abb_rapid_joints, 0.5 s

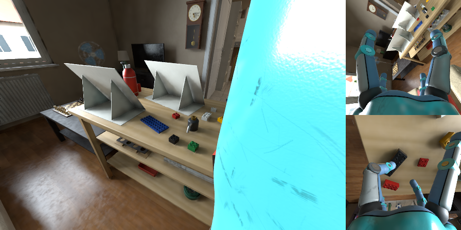R joints -54 48 48 94 73 -77 -4, 28 -717 88, 11 -4 -99, 78 -61 12, 48, tips 0 -31 123, 96 0 109, 0 31 123, -90 0 114. L joints 26 48 17 101 -60 92 -150, 420 310 407, 13 -96 -26, -96 -7 -26, 126, tips 0 73 123, 73 0 123, 0 -73 123, -73 0 123. Torso joints 481. Base. Head -60 30. Camera 121 -78 339, 44 -75 -50, -86 -51 0
T_ROB_R: MoveAbsJ [-54.0,47.6,47.5,94.0,72.9,-77.0,-4.0], vmax, fine, tool0;
T_ROB_R: g_MoveTo 47.8;
T_ROB_R: Set_thumb [0.0,-30.6,123.3];
T_ROB_R: Set_index [96.2,0.0,108.6];
T_ROB_R: Set_middle [0.0,30.5,122.8];
T_ROB_R: Set_ring [-89.9,0.0,113.9];
T_ROB_L: MoveAbsJ [26.2,48.3,17.4,100.5,-59.7,91.8,-149.9], vmax, fine, tool0;
T_ROB_L: g_MoveTo 126.1;
T_ROB_L: Set_thumb [0.0,72.7,123.1];
T_ROB_L: Set_index [72.8,0.0,123.1];
T_ROB_L: Set_middle [0.0,-72.8,123.1];
T_ROB_L: Set_ring [-72.8,0.0,123.1];
Set_torso [481.3];
Set_base [0.0,0.0,0.0];
Set_head [-59.7,30.2];

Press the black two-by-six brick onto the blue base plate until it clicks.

T_ROB_R: MoveAbsJ [-49.3,49.7,44.7,84.1,69.5,-81.0,-12.9], vmax, fine, tool0;
T_ROB_R: g_MoveTo 47.5;
T_ROB_R: Set_index [96.0,0.0,108.5];
T_ROB_R: Set_middle [0.0,31.1,122.7];
T_ROB_R: Set_ring [-93.4,0.0,110.7];
T_ROB_L: MoveAbsJ [26.2,48.3,17.4,100.5,-59.7,91.8,-150.0], vmax, fine, tool0;
Set_head [-59.6,30.2];
